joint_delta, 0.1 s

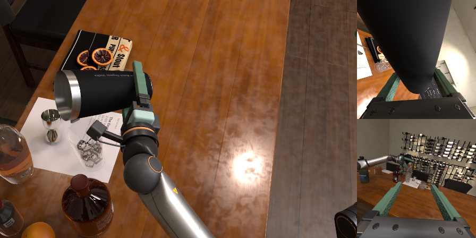R joints 22 11 -10 139 -119 72 -16, 396 -12 327, 47 88 -7, 88 -46 10, 80. L joints 22 60 6 82 -72 44 22, 591 470 294, 92 -38 -12, -3 -37 93, 71. Torso joints 285. Camera 119 688 921, 45 -33 -83, -53 -85 5

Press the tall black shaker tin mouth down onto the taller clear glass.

R500500500500501500500500 L520498487488507469582490
